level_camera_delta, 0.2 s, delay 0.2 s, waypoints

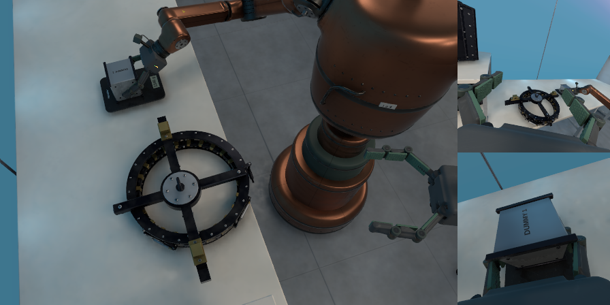R -382 980 843, -77 58 -26, -32 0 95, 100. L 253 595 261, -99 7 14, 14 5 99, 138. Camera 1035, 0 87 49, 100 0 0

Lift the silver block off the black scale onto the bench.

R501484500499499500485 L500500500
